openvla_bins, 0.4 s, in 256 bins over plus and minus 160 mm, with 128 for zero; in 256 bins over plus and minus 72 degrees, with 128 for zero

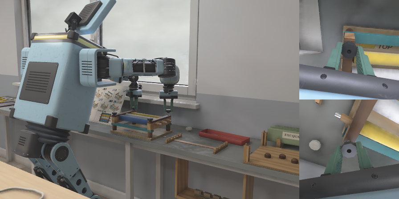R 118 65 1896, 0 99 15, -100 1 -2, 29. L -108 54 2060, 0 99 16, 72 12 -68, 29. Base. Camera 1274, 1 -99 -16

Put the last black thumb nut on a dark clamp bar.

129 135 128 128 128 128 1 128 128 128 128 128 128 0 128 128 128
